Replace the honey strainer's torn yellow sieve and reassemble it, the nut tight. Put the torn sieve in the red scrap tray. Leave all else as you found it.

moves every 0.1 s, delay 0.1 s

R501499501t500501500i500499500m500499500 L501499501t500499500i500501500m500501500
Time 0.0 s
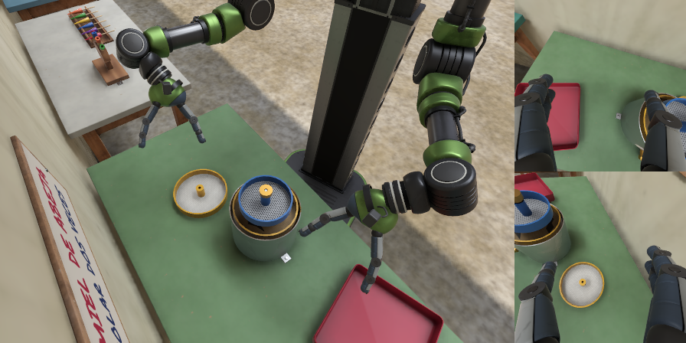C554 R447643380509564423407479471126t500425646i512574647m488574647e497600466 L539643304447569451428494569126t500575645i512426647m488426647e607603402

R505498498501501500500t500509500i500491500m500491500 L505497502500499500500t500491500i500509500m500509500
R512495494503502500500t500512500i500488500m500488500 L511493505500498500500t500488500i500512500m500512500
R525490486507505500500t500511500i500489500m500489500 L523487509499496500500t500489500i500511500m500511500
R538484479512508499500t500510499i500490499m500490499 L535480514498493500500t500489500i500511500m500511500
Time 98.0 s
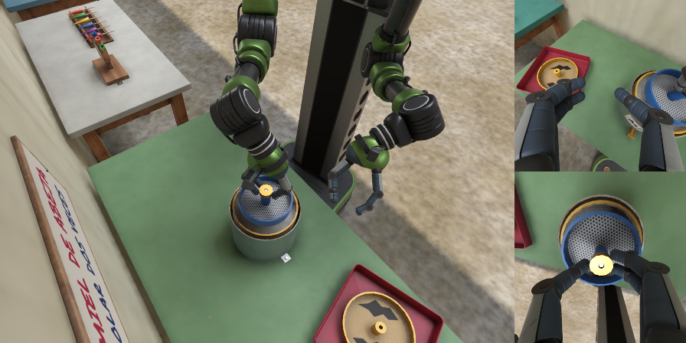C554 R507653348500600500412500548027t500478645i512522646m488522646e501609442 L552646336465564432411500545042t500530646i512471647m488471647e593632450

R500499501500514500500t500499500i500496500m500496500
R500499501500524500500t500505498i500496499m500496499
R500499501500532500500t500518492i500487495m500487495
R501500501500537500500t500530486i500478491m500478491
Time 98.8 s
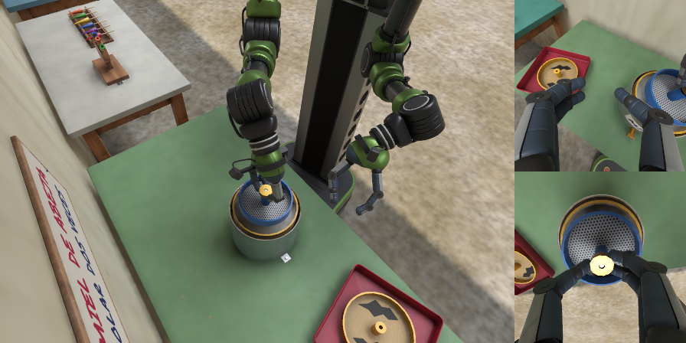C554 R506654348500600500456500590022t500481644i512520646m488519646e505615449 L552646336465564432411500545042t500530646i512471647m488471647e593632450

hold
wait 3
R500498502500501500500t500516494i500487496m500488496
R500498502500500500500t500501500i500499500m500499500
R501495502t500499500i500501500m500501500
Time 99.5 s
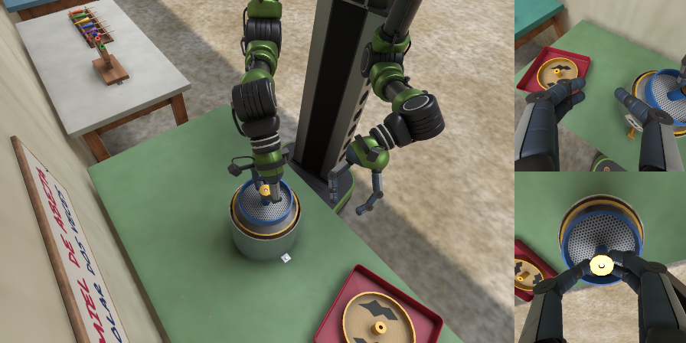C554 R506654348500600500461500592022t500480644i512520646m488519646e505615449 L552646336465564432411500545042t500530646i512471647m488471647e593632450

R500490502t500498500i500503500m500503500
R500480504496500500500t500497500i500503500m500504500
R500472509492500500500t500492500i500508500m500509500
R500471520485500500500t500489500i500510500m500510500
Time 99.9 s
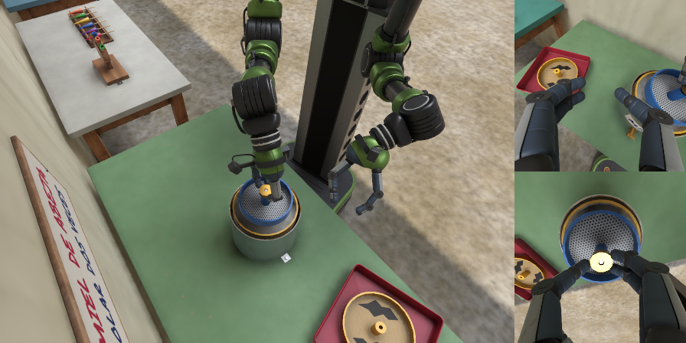C554 R507650348500600498461502592029t500477644i512523646m488523646e505616450 L552646336465564432411500545042t500530646i512471647m488471647e593632450

R500473531478500500500t500491501m500509501
R500478539474500500500
R501483542474500500500
R500488538479500500500m500501500
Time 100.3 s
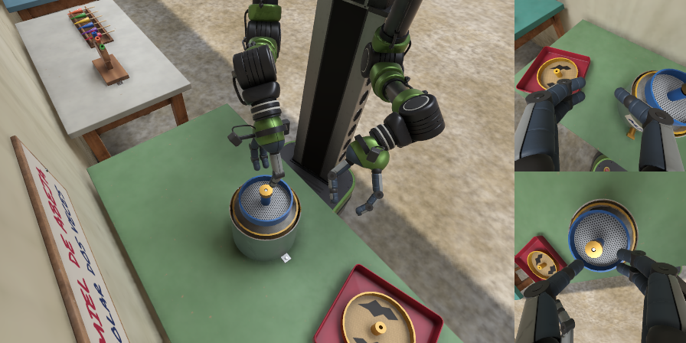C554 R507641357500597474461524589049t500467645i512532647m488532647e506627470 L552646336465564432411500545042t500530646i512471647m488471647e593632450

R500492530485500500500
R500496518
R500498508496500500500
hold
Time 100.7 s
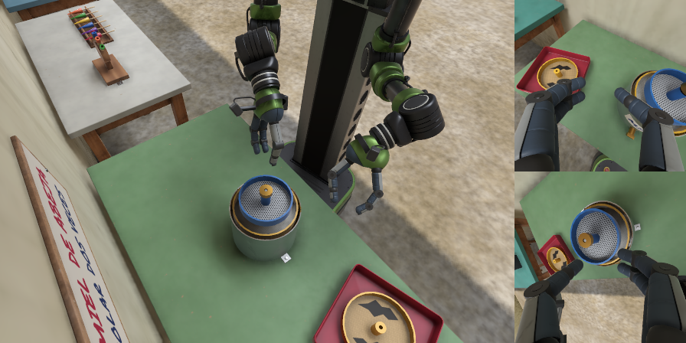C554 R507638366500591458461538584049t500466645i512533647m488533647e507631482 L552646336465564432411500545042t500530646i512471647m488471647e593632450

hold
R500500502
hold
hold
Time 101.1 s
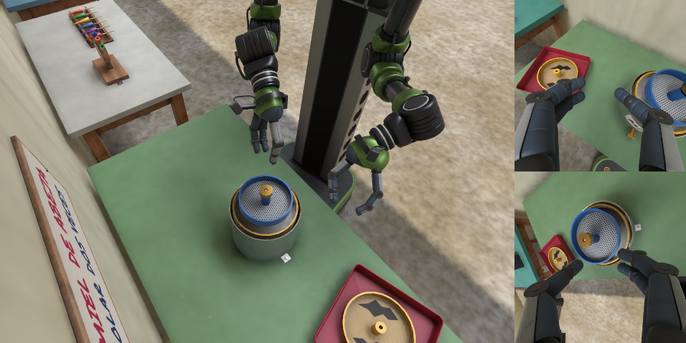C554 R507638366500591457461539583049t500466645i512533647m488533647e507631482 L552646336465564432411500545042t500530646i512471647m488471647e593632450

hold
hold
hold
hold
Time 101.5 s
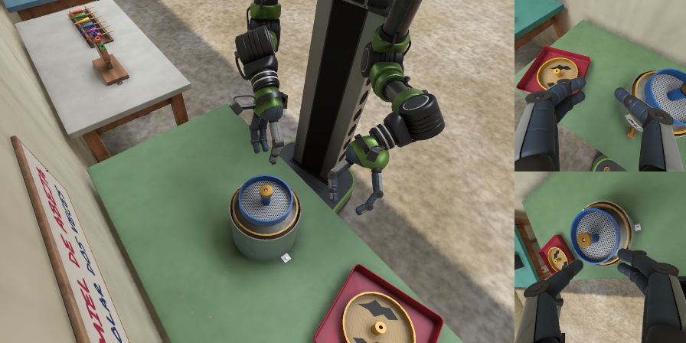C554 R507638366500591458461539583049t500466645i512533647m488533647e507631482 L552646336465564432411500545042t500530646i512471647m488471647e593632450

hold
hold
hold
hold
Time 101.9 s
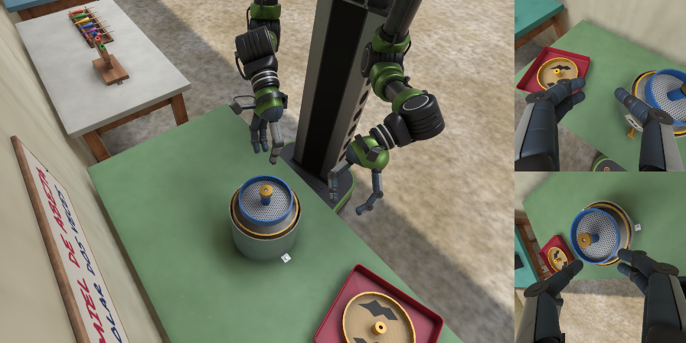C554 R507638366500591458461539583049t500466645i512533647m488533647e507631482 L552646336465564432411500545042t500530646i512471647m488471647e593632450

done
